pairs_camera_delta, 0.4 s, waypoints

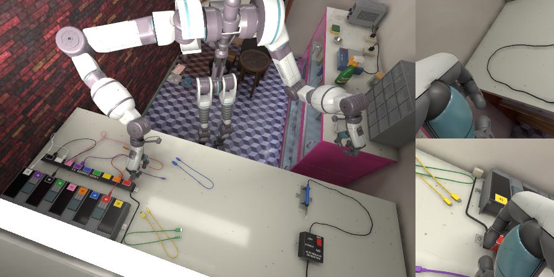R -338 166 1057, 3 53 84, -47 75 -46, 6, tips 24 39 133, 26 77 136, 8 54 93. L 685 54 1048, -3 50 87, -54 -74 40, 2, tips 24 -42 133, 27 -75 135, 9 -54 93. Base. Camera 1102, 5 -50 -86

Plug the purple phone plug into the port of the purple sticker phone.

R: position x=+71 y=+40 z=+58 rotation rx=+0.4 ry=-5.1 rz=-10.3 grip=-1 thumb thumb_x=+0 thumb_y=+0 thumb_z=+0 index index_x=+0 index_y=+0 index_z=+0 middle middle_x=+0 middle_y=+0 middle_z=+0 | L: position x=+0 y=+0 z=+0 grip=+1 thumb thumb_x=+0 thumb_y=+0 thumb_z=+0 index index_x=-1 index_y=+0 index_z=-1 middle middle_x=+0 middle_y=+0 middle_z=+1
